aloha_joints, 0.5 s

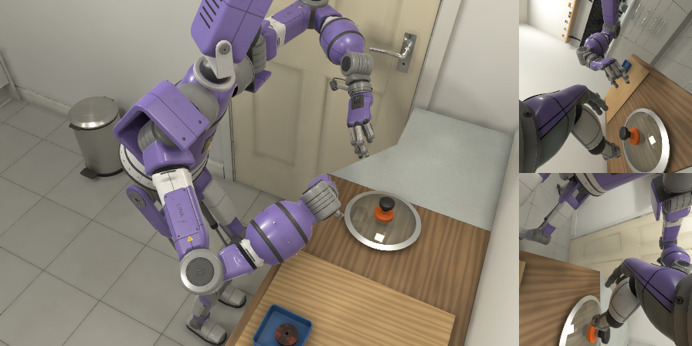R joints 76 40 -53 114 -83 70 89, 420 -3 139, 39 44 -81, -75 66 0, 40, tips 15 9 124, 15 84 125, 6 43 75, -10 40 66. L joints 118 86 -98 132 104 -29 -56, 434 180 201, 52 -15 -84, -9 97 -23, 70, tips 15 -4 125, 23 -90 126, 6 -89 126, -10 -40 66. Torso joints 431. Base. Camera 637 -804 1098, -33 61 -72, 88 47 0
[2.064, 1.495, -1.711, 2.301, 1.812, -0.512, -0.979, 0.73, 0.015, -0.004, 0.125, 0.023, -0.090, 0.126, 0.006, -0.089, 0.126, -0.010, -0.040, 0.066, 1.321, 0.699, -0.919, 1.996, -1.450, 1.224, 1.545, 0.41, 0.015, 0.009, 0.124, 0.015, 0.084, 0.125, 0.006, 0.043, 0.075, -0.010, 0.040, 0.066, 0.431, 0.000, 0.000, 0.000]

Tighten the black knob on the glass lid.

[2.066, 1.497, -1.709, 2.306, 1.808, -0.514, -0.972, 0.73, 0.015, -0.004, 0.125, 0.023, -0.090, 0.126, 0.006, -0.089, 0.126, -0.010, -0.040, 0.065, 1.320, 0.699, -0.919, 1.996, -1.450, 1.223, 1.545, 0.41, 0.015, 0.009, 0.124, 0.016, 0.084, 0.125, 0.006, 0.044, 0.075, -0.010, 0.040, 0.066, 0.431, 0.000, 0.000, 0.000]
